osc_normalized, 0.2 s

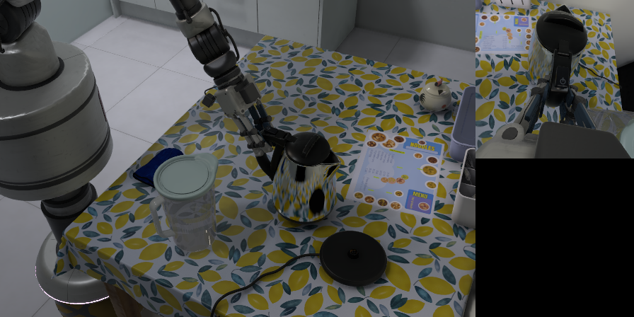R 401 -451 182, 17 -54 -83, -95 -31 0, 25. Camera -107 -1174 949, 38 63 -68, 83 -56 -6

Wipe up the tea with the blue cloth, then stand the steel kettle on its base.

[0.000, -0.001, 0.004, 0.000, 0.000, 0.000, 1.00]
